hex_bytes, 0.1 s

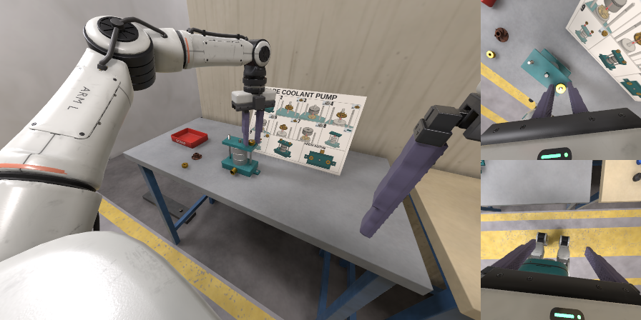R 203 164 66, 0 100 0, 78 0 -63, 128. L 40 269 509, 0 100 0, 93 0 36, 34. Base. Camera 407, 0 57 82, 100 0 0

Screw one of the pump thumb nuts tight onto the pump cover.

8008008008008008000008027FB8047EC7F3563BCC800800800
